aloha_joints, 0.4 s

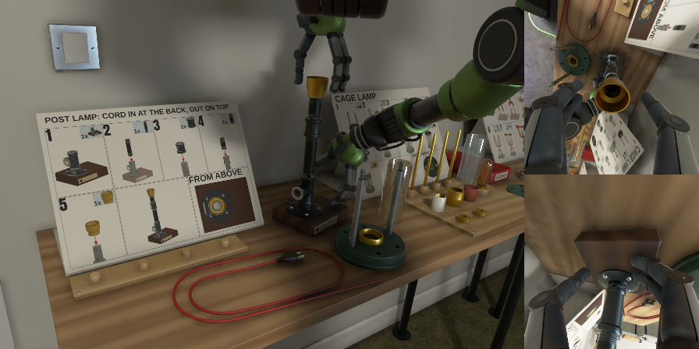R joints 17 20 44 68 -45 110, 611 -243 61, 11 41 -91, -94 -25 -23, 58, tips 0 -39 145, 12 35 147, -12 38 147. L joints -44 40 66 -34 -84 -123, 592 -179 338, 0 0 -100, 96 28 0, 85, tips 0 52 150, 12 -48 151, -12 -51 152. Torso joints 842. Base. Camera -97 335 451, 81 -46 -36, -48 -88 5
[-0.760, 0.697, 1.146, -0.595, -1.462, -2.150, 0.67, 0.000, 0.052, 0.150, 0.012, -0.048, 0.151, -0.012, -0.051, 0.152, 0.291, 0.356, 0.763, 1.194, -0.780, 1.921, 0.46, 0.000, -0.039, 0.145, 0.012, 0.035, 0.147, -0.012, 0.038, 0.147, 0.842, 0.000, 0.000, 0.000]

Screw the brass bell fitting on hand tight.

[-0.759, 0.703, 1.134, -0.595, -1.460, -2.148, 1.00, 0.000, 0.075, 0.146, 0.012, -0.074, 0.146, -0.012, -0.074, 0.146, 0.295, 0.361, 0.723, 1.242, -0.778, 1.862, 0.55, 0.000, -0.039, 0.146, 0.012, 0.056, 0.148, -0.012, 0.038, 0.147, 0.841, 0.000, 0.000, 0.000]
